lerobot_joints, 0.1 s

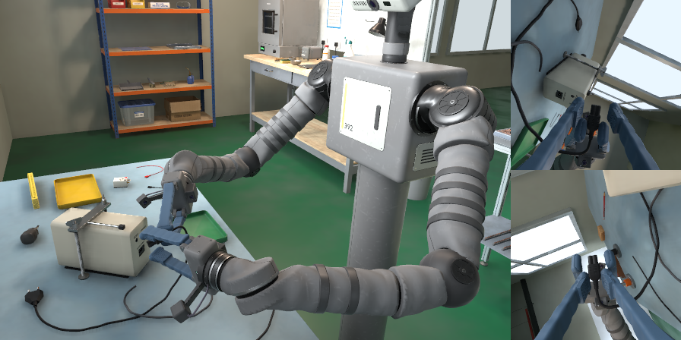R joints 41 14 -38 86 -111 45 -133, 663 93 160, 42 89 -16, -24 -6 -97, 18. L joints 42 36 -40 78 -67 49 16, 694 110 151, 45 -89 -8, 25 4 97, 40. Camera 830 810 591, -42 -83 -38, -89 45 1
{"right_j1.pos": 40.8, "right_j2.pos": 14.4, "right_j3.pos": -38.4, "right_j4.pos": 85.7, "right_j5.pos": -111.0, "right_j6.pos": 45.1, "right_j7.pos": -132.8, "right_grip.pos": 15, "left_j1.pos": 42.5, "left_j2.pos": 35.7, "left_j3.pos": -39.8, "left_j4.pos": 77.8, "left_j5.pos": -66.7, "left_j6.pos": 48.7, "left_j7.pos": 16.3, "left_grip.pos": 32}

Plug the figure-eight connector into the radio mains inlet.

{"right_j1.pos": 40.8, "right_j2.pos": 14.4, "right_j3.pos": -38.4, "right_j4.pos": 85.7, "right_j5.pos": -111.0, "right_j6.pos": 45.1, "right_j7.pos": -132.7, "right_grip.pos": 0, "left_j1.pos": 42.2, "left_j2.pos": 36.1, "left_j3.pos": -39.6, "left_j4.pos": 78.1, "left_j5.pos": -66.6, "left_j6.pos": 48.9, "left_j7.pos": 16.2, "left_grip.pos": 32}
